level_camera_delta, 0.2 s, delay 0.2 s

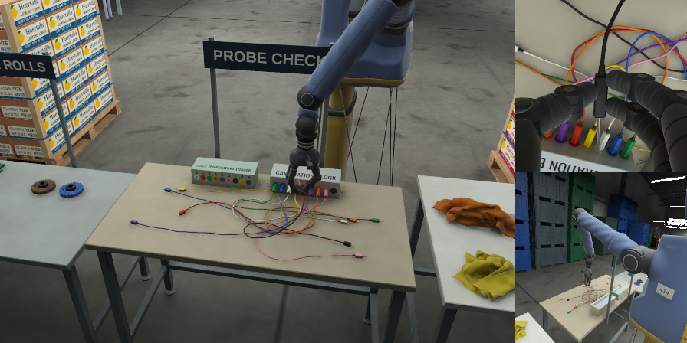R 164 950 1381, -1 100 0, -100 -1 -9, 7, tips 0 -15 175, 15 14 177, -15 15 177. Base. Camera 1123, 0 54 84, 100 0 0

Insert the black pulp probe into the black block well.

R500500500500500500493t500529485i500476488m500476489 B552492481
